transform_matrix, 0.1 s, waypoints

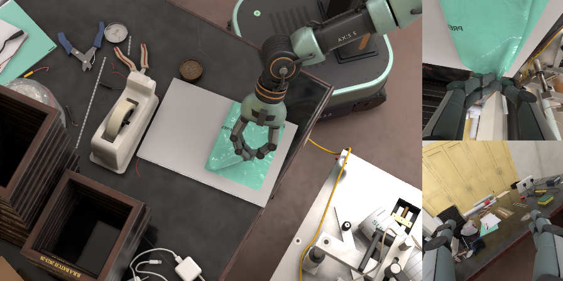R 510 -253 283, 90 43 -7, 36 -83 -41, 126, tips 0 -75 146, 12 74 147, -12 74 147. L 371 507 74, 34 45 -82, -86 51 -7, 0, tips 0 3 140, 12 -4 143, -12 -4 142. Camera 559 935 1453, -8 -32 -94, -97 25 0
right matrix: 0.238 0.365 0.900 0.510 -0.346 -0.834 0.430 -0.253 0.908 -0.414 -0.072 0.283; gripper: 0.126; thumb: 0.000 -0.075 0.146; index: 0.012 0.074 0.147; middle: -0.012 0.074 0.147
left matrix: -0.391 -0.855 0.341 0.371 -0.728 0.514 0.454 0.507 -0.563 -0.071 -0.823 0.074; gripper: 0.000; thumb: 0.000 0.003 0.140; index: 0.012 -0.004 0.143; middle: -0.012 -0.004 0.142

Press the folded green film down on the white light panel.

right matrix: 0.237 0.365 0.900 0.510 -0.347 -0.834 0.430 -0.254 0.908 -0.414 -0.071 0.282
left matrix: -0.431 -0.841 0.328 0.367 -0.719 0.539 0.439 0.477 -0.546 -0.047 -0.837 0.091; gripper: 0.034; thumb: 0.000 0.039 0.148; index: 0.012 -0.013 0.144; middle: -0.012 -0.014 0.145
